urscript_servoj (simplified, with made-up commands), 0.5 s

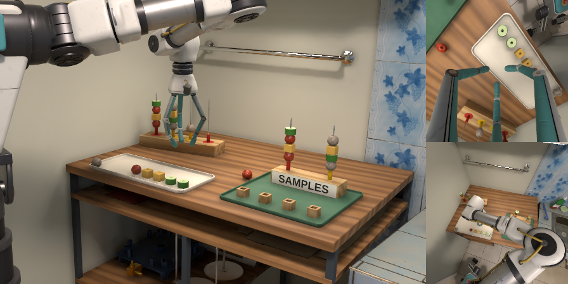R joints 64 122 -80 127 92 -69 -32, 226 -618 108, 0 -1 -100, 79 61 -1, 43, tips 0 -27 200, 25 14 200, -24 14 200. Torso joints 329. Base. Camera -1031 156 501, 79 -56 -26, -57 -82 2
servoj([1.1210, 2.1254, -1.3976, 2.2158, 1.6094, -1.2111, -0.5499])
rq_move(193)
set_thumb([0.000, -0.027, 0.200])
set_index([0.025, 0.014, 0.200])
set_middle([-0.024, 0.014, 0.200])
set_torso([0.329])
set_base([0.000, 0.000, 0.0000])

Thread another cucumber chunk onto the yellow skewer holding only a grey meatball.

servoj([1.0831, 2.2222, -1.5678, 2.4444, 1.4356, -1.0467, -0.5305])
set_middle([-0.023, 0.014, 0.200])
set_base([0.000, 0.000, 0.0006])
